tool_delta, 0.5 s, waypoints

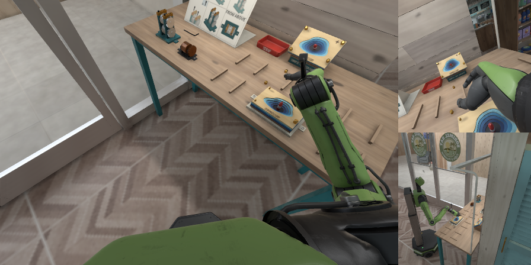R 334 401 492, -19 57 80, 97 0 22, 19, tips 15 23 124, 15 70 125, 6 44 74, -10 40 66. Base. Head -8 58. Camera 540, 0 85 53, 100 0 0

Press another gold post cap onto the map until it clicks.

R464487614517459478501t500500500i500499500m500500500r500500500 B500500500
